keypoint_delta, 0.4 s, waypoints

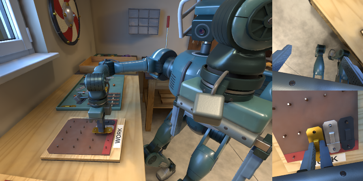R -135 398 425, 0 100 0, 2 0 100, 11. L 125 205 167, 0 100 0, -58 0 82, 110. Base. Camera 455, 1 46 89, 100 -2 0

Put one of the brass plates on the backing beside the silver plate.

R499515500501500512500500490 B500500500
